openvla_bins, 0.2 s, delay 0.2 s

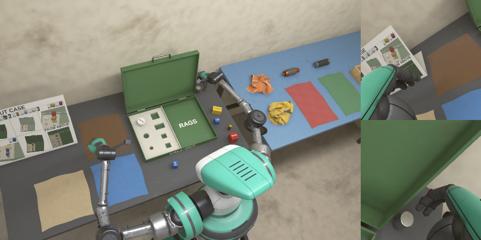R 136 -216 2005, -12 54 84, -32 -82 48, 55, tips 15 11 125, 24 82 126, 6 82 126, -10 40 66, -21 39 60. L -356 154 1472, -11 53 84, 53 75 -41, 96, tips 15 12 123, 21 -106 124, 4 -106 125, -13 -107 122, -28 -104 102. Base. Camera 1637, 12 -54 -83

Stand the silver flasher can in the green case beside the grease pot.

126 126 131 128 128 128 145 128 128 128 128 128 128 128 128 128 128 128 128 128 128 128 128 128 128 128 128 128 255 128 128 128 128 128 128 128 128 128 128 128 128 128 128 128 128 128 128
